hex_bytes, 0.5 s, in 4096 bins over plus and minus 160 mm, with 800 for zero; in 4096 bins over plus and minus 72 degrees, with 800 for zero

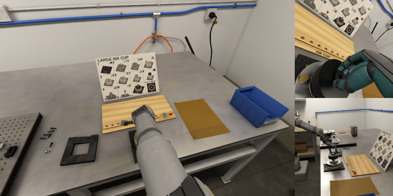R -2 525 409, 0 100 0, 22 0 98, 19, tips 13 23 104, 20 53 105, 6 55 105. Base. Camera 660, 0 65 76, 100 0 0

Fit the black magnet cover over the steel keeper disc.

7FE803837800800800F46800800800800800800800800800800800800
